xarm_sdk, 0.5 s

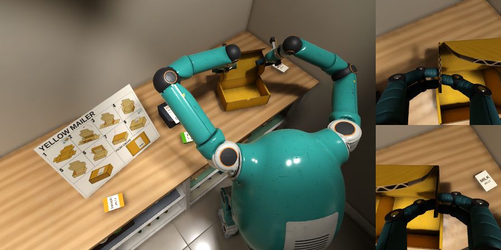R 580 -113 169, 51 9 -86, 13 -99 -3, 0, tips 0 -10 129, 12 7 131, -12 5 130. L 573 100 171, 51 -9 -86, -12 -99 3, 0, tips 0 10 129, 12 -6 131, -12 -5 130. Base. Camera -214 411 976, 52 -9 -85, -17 -98 0
right.set_servo_cartesian([580.1, -112.6, 169.1, -178.3, -30.9, 6.7])
right.set_gripper_position(0)
right.move_thumb(0.0, -10.0, 129.1)
right.move_index(11.5, 7.0, 131.0)
right.move_middle(-11.5, 5.0, 130.2)
left.set_servo_cartesian([572.8, 100.5, 170.9, 177.8, -30.9, -5.5])
left.set_gripper_position(0)
left.move_thumb(0.0, 9.6, 128.7)
left.move_index(11.5, -6.5, 130.7)
left.move_middle(-11.5, -5.3, 129.9)
base.move(0.0, 0.0, 0.0)

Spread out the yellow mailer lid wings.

right.set_servo_cartesian([582.1, -117.8, 168.9, -176.0, -30.9, 17.7])
right.set_gripper_position(15)
right.move_thumb(0.0, -12.3, 129.4)
right.move_index(11.5, 9.2, 131.1)
right.move_middle(-11.5, 7.1, 130.3)
left.set_servo_cartesian([575.7, 105.5, 169.9, 175.1, -31.0, -15.8])
left.set_gripper_position(12)
left.move_thumb(0.0, 11.8, 128.9)
left.move_index(11.5, -8.8, 130.7)
left.move_middle(-11.5, -7.5, 129.9)
